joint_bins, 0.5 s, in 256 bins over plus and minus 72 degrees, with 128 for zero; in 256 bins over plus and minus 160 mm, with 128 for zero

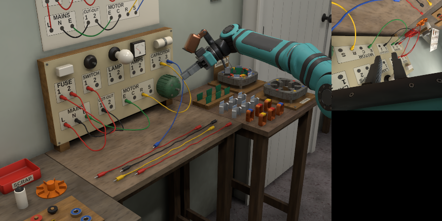R joints 47 19 74 57 80 -74, 757 -478 225, 70 46 -55, -42 88 20, 22. Base. Camera 294 852 723, 34 -84 -41, -93 -37 -3

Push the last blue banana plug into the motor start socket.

119 129 138 122 141 89 51 128 128 128
